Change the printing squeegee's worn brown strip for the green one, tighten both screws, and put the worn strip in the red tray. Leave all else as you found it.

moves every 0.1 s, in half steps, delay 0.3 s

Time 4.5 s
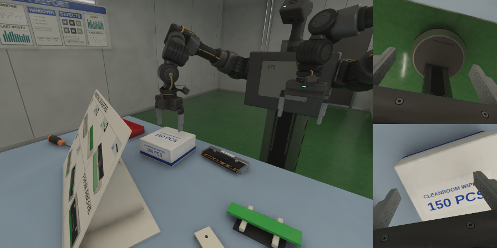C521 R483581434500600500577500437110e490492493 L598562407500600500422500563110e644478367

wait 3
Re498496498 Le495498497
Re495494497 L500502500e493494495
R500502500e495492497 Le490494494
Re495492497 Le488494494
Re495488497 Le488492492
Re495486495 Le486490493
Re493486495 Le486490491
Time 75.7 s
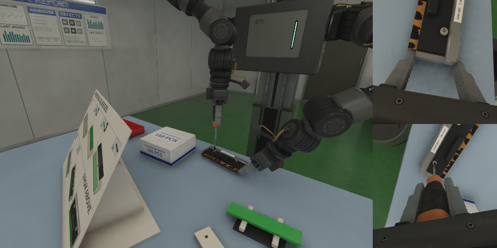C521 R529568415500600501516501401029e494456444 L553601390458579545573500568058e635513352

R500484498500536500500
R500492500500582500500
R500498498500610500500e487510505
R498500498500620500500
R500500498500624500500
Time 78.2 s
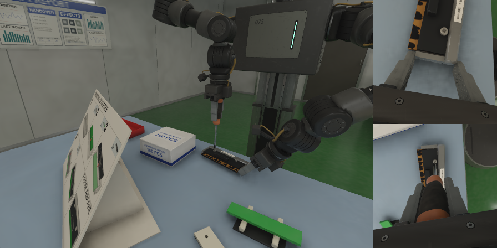C521 R529565416500600500582500557029e484471448 L553601390458579545573500568058e635513352

hold
hold
R502500502
R502504502
R500512502
R500518500500492500500
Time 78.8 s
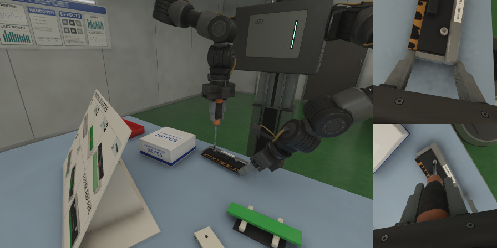C521 R529565416500600500589500545029e484470448 L553601390458579545573500568058e635513352

R500514500500456498500
R500506500502416500500e505488497
R500504500500390500500
R498504500500380500500
R498504500500376500500e504482499
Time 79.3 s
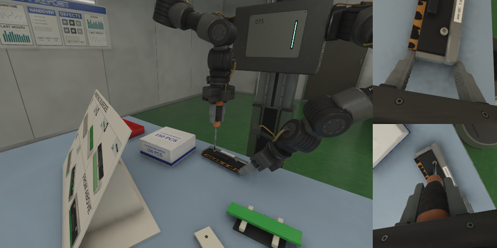C521 R529567416500600500572500569029e485471447 L553601390458579545573500568058e635513352

R498504500500374500500
R500504500500374500500
R500504498500376500500e515482493
R500504498500374500500
R500504500500374500500
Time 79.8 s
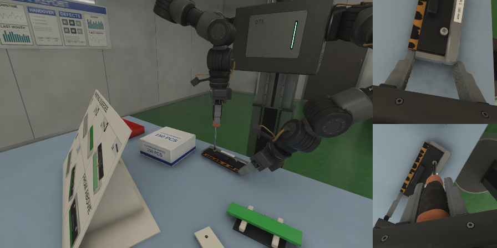C521 R529567416500600500482500598029e486466447 L553601390458579545573500568058e635513352

R502504500500374500500e517482492
R502504498500374500500
R502504500500374500500
R502504500500374498500e513482495
R502504500500374498500
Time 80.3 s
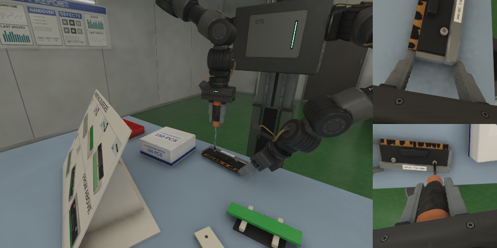C521 R529567415500600500401500517029e490461445 L553601390458579545573500568058e635513352

R502504500500374498500
R502504500500374500500
R502504502500376498500e502500500
R502504502500376498500
R502504502500374498500e496506501
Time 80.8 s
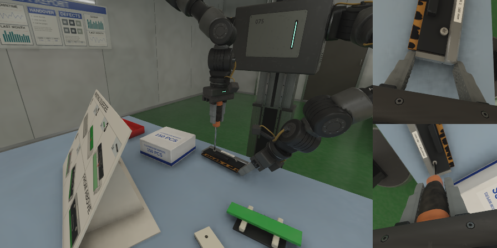C521 R529567415500600500434500425029e494456444 L553601390458579545573500568058e634513352

R502504502500374498500e494508501
R502502502500382498500
R500492502500424498500
R500484502500476498500
R500484500500536500500
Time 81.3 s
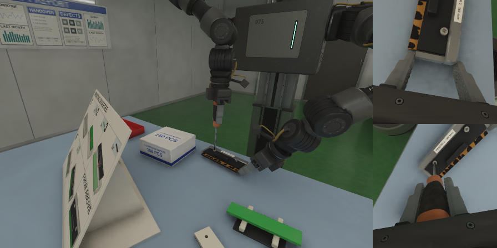C521 R529567416499600500546500411029e494456444 L553601390458579545573500568058e635513352

R500492500500582500500
R500498498500610500500
R500500498500620500500e488516503
R500500498500624500500
R498500500500624500500
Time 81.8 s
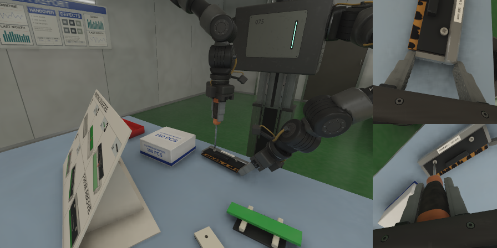C521 R530565416500600500522500402029e492456445 L553601390458579545573500568058e635513352

R498498500500622500500
R498500500500624500500e492516502
R498500500500626500500
R498498500500624500500
R498500502500624500500
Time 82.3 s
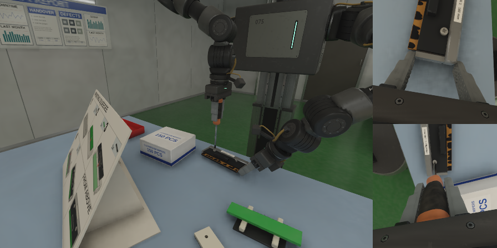C521 R529565415500600500416500446029e489461446 L553601390458579545573500568058e635513352

R498500502500624502500e494516501
R500500502500624502500
R500498502500624500500e498512500
R500498502500624500500e498504500
R500498502500626500500
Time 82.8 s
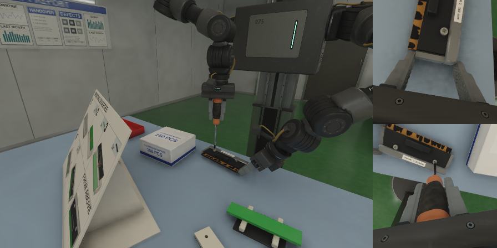C521 R529565416500600500409500542029e486466447 L553601390458579545573500568058e635513352

R500500502500626500500
R500500502500626500500e491518504
R500500502500626500500
R503500503500622500500e498510500
R502500502500624500500e505494497
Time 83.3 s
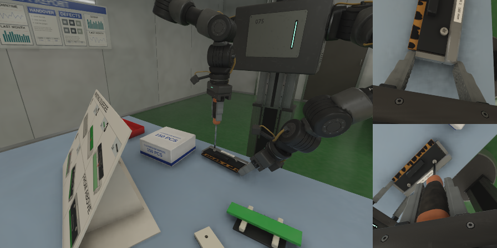C521 R529565416500600500498500600029e484469448 L553601390458579545573500568058e635513352

R502498500500616500500e507488496
R502498500500574500500
R500500502500530500500
R500500502
hold
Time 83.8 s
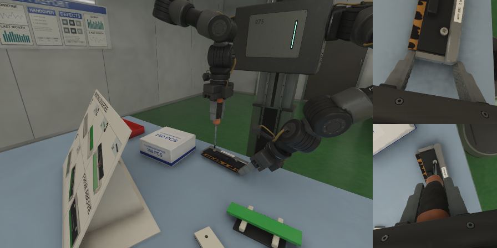C521 R529565416500600500586500551029e485469448 L553601390458579545573500568058e634513352

hold
R500510500
R500522500500492498500
R500518500500458498500
R500508500500418500500
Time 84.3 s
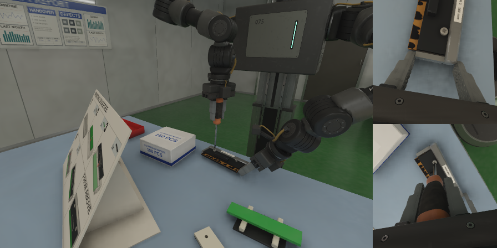C521 R529565416500600500589500545029e485470448 L553601390458579545573500568058e635513352

R500504500500390500500e507484496
R498504500500378500500
R498504498500374498500
R498504498500374498500e506482499
R500504498500374500500
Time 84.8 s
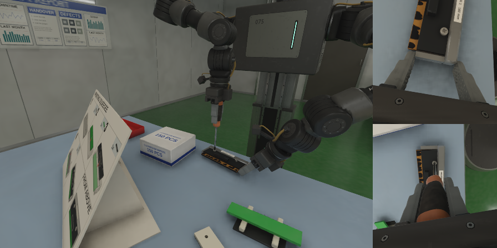C521 R529567416500600500527500596029e486468447 L553601390458579545573500568058e634513352

R502504498500374500500
R502504498500374500500e511482495
R500504498500374498500
R500504500500376498500
R502504500500374498500e511482495
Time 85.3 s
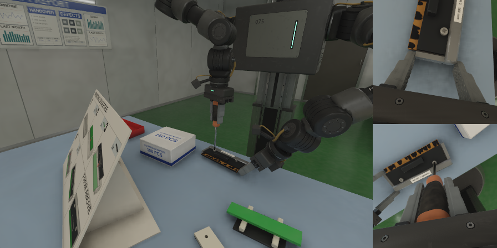C521 R529567416500600501433499574029e489463446 L553601390458579545573500568058e635513352

R502504500500374498500
R502504500500374498500
R504504499500376498500e517480494
R504504499500374498500
R504504499500372498500e500500500
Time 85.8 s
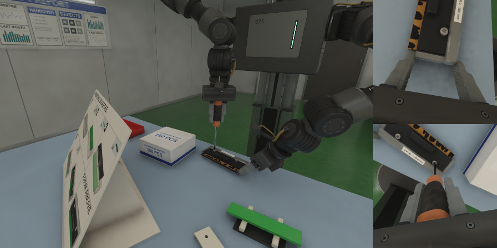C521 R529567415500600500404500472029e492458445 L553601390458579545573500568058e634513352

R502504502500374498500
R502504502500376498500
R502504502500376498500e494506501
R502504502500374498500
R500502502502382498500
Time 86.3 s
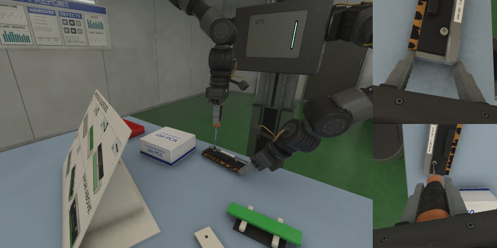C521 R529567415500600500482500402029e494455444 L553601390458579545573500568058e635513352

R500492502500424498500
R500484502500474498500
R502484500500536498500
R500492498500582500500
R500498498500610500500
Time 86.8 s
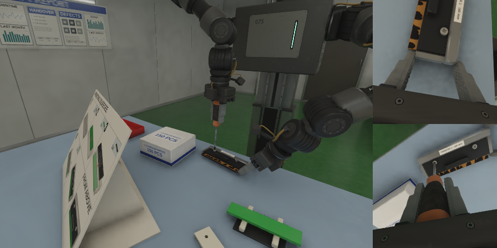C521 R530566416500600500556500417029e494454444 L553601390458579545573500568058e635513352

R500500498500620500500e488516503
R498500498500622500500
R498498500502624500500
R498498500502626500500
R498500500500624502500e490516502
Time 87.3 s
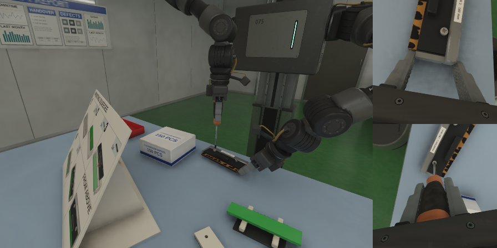C521 R530565415500600500468500405029e491457446 L553601390458579545573500568058e635513352

R498500500500624502500
R498498500500624500500
R498500502500624500500e489516505
R498500502500624500500
R500500502500626500500
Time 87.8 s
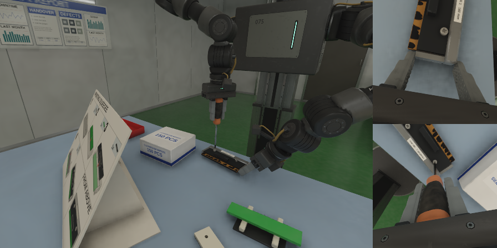C521 R529565415500600500401500488029e487463447 L553601390458579545573500568058e634513352

R500500502500624500500
R498500502500624502500e498502500
R500498502500624500500
R502498502500626500500
R500500502502626500500e496514501
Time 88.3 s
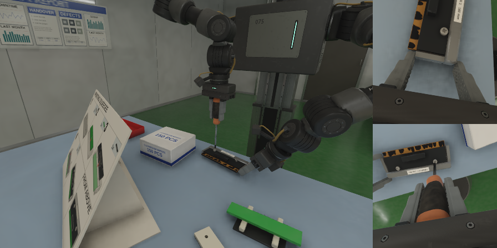C521 R529565416500600500445500583029e485467448 L553601390458579545573500568058e635513352

R500500502502624500500
R500498502500624500500
R502498502500626500500e498506500
R502500502500616500500e507486496
R502500500500574500500
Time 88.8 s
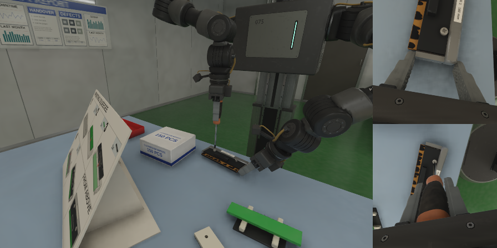C521 R529564416500600500552500586029e484470448 L553601390458579545573500568058e635513352

hold
hold
hold
R498502502500500500500
R498504502
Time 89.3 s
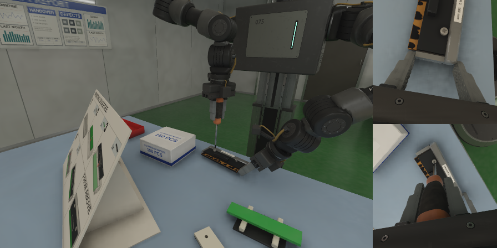C521 R529565416500600500589500546029e485469448 L553601390458579545573500568058e635513352

R498512502
R498518500500494500500
R498514500500458500500
R498506500500418500500
R498504500500390500500e507484496
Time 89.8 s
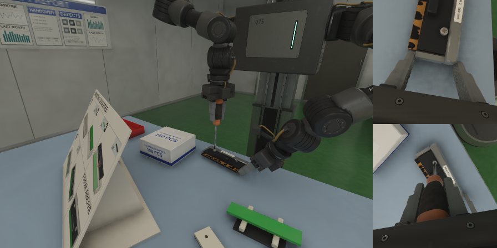C521 R529567416500600500588500547029e484471448 L553601390458579545573500568058e635513352

R498504500500378500500
R498504500500374500500
R500504500500374500500e515482493
R500504500500374500500
R500504500500374500500
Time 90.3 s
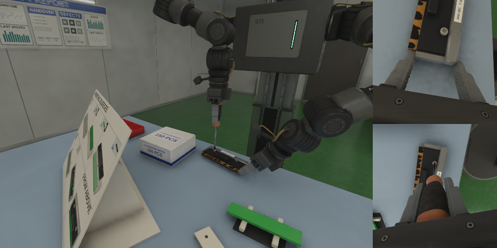C521 R529567416501600500516500599029e485467447 L553601390458579545573500568058e634513352

R500504498500374500500
R500504500500376500500e517482492
R500504500500374500500
R500504500500374500500
R502504500500374500500e519480492
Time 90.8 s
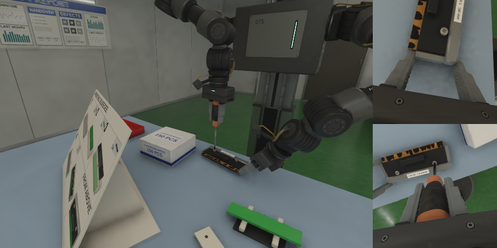C521 R529567416500600500419500558029e488462446 L553601390458579545573500568058e635513352

R502504500500372500500
R502504500500372500500
R500504502500374500500
R500504502500376500500e500500500
R500504502500374500500
